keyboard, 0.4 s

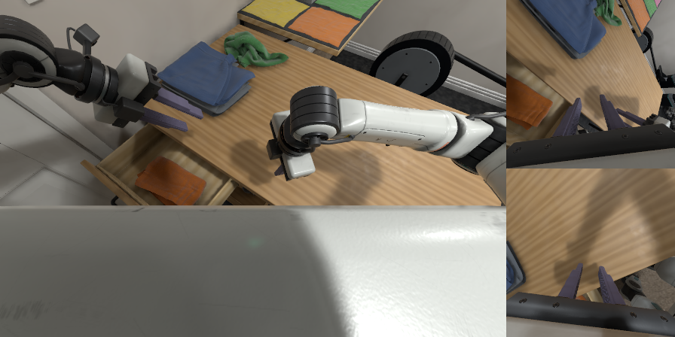R 65 446 242, -7 97 24, 25 25 -94, 38. L -153 349 310, 50 81 31, 79 -57 21, 45. Base. Head 0 63. Camera 1323, 0 89 45, 100 0 0

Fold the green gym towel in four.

B 0 0 -13.8
